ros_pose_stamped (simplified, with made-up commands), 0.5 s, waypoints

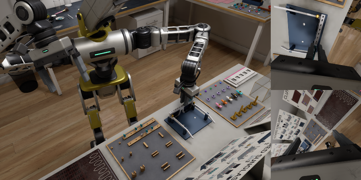R 431 -152 432, 40 18 -90, -36 -87 -34, 110. L 341 323 91, -2 0 -100, -97 -26 1, 14. Base. Camera 935 -94 799, -72 21 -66, 32 95 -5
right_pose: {position: {x: 0.4314, y: -0.1518, z: 0.4322}, orientation: {x: -0.950, y: 0.215, z: -0.180, w: 0.138}}
right_gripper: {position: 0.1100}
left_pose: {position: {x: 0.3408, y: 0.3230, z: 0.0909}, orientation: {x: 0.794, y: -0.608, z: -0.008, w: 0.003}}
left_gripper: {position: 0.0143}
base: {forward: 0.0000, left: 0.0000, turn_left: 0.000}

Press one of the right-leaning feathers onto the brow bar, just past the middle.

right_pose: {position: {x: 0.4305, y: -0.1521, z: 0.4332}, orientation: {x: -0.950, y: 0.215, z: -0.180, w: 0.138}}
left_pose: {position: {x: 0.3407, y: 0.3231, z: 0.0971}, orientation: {x: 0.794, y: -0.608, z: -0.006, w: 0.003}}
base: {forward: -0.0002, left: 0.0000, turn_left: 0.000}
